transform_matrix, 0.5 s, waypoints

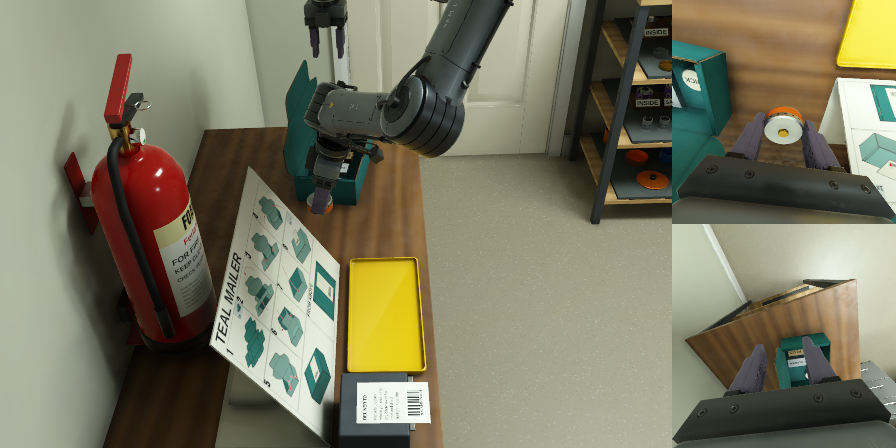R 450 -236 220, 0 6 -100, -100 1 0, 50. L 392 193 110, 25 0 -97, 0 100 0, 52. Base. Camera 99 1301 1025, 18 -74 -65, -98 -18 -7
right matrix: -0.012 -1.000 0.003 0.450 -0.998 0.012 0.064 -0.236 -0.064 -0.002 -0.998 0.220; gripper: 0.050
left matrix: -0.969 0.000 0.248 0.392 0.001 1.000 0.004 0.193 -0.248 0.004 -0.969 0.110; gripper: 0.052
base: 0.000 0.000 0.000

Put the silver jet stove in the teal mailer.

right matrix: -0.012 -1.000 0.003 0.450 -0.998 0.012 0.065 -0.237 -0.065 -0.002 -0.998 0.220
left matrix: -0.969 0.027 0.247 0.441 0.027 1.000 -0.002 0.050 -0.247 0.004 -0.969 0.111; gripper: 0.050
